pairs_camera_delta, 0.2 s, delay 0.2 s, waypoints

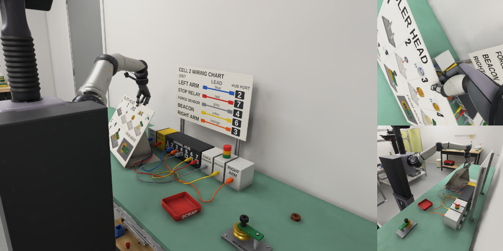R -263 -107 1324, -35 93 -11, 51 29 81, 0, tips 14 32 105, 18 45 106, 4 42 104, -11 37 102. Base. Camera 585, 4 -95 -32

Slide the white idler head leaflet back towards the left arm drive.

position x=+1 y=-1 z=+0 rotation rx=-0.2 ry=+0.2 rz=-0.1 grip=+12 thumb thumb_x=+0 thumb_y=-7 thumb_z=-1 index index_x=+0 index_y=+10 index_z=+0 middle middle_x=+0 middle_y=+9 middle_z=+0 ring ring_x=-1 ring_y=+12 ring_z=+0 | base forward=+0 left=+0 turn_left=+0.0
